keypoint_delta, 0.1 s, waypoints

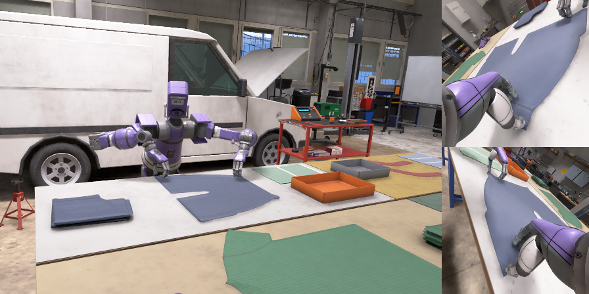R -297 585 1881, 0 100 0, 90 0 -43, 47, tips 15 16 124, 21 77 125, 4 78 125, -12 79 122. L 127 585 1967, 0 100 0, 31 0 95, 46, tips 15 -16 125, 21 -78 125, 4 -78 125, -12 -78 122. Base. Camera 615, 1 22 98, 100 -5 0

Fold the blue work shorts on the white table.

R501508499504501498496501502t500500500i500500500m500501500r500500500 L500508500501501504499501495t500500500i500500500m500499500 B500500500
